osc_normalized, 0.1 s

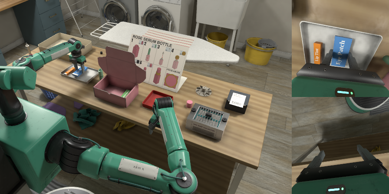R 464 -433 79, 0 0 -100, 0 100 0, 110. L 795 360 33, 0 -1 -100, -1 -100 1, 49. Base. Camera -312 -745 1045, 68 35 -65, 46 -89 -1

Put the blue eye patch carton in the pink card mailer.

[0.000, 0.000, 0.000, 0.000, 0.000, 0.000, -1.00, -0.056, -0.078, 0.087, 0.000, 0.000, 0.000, 0.17, 0.000, 0.000, 0.000]
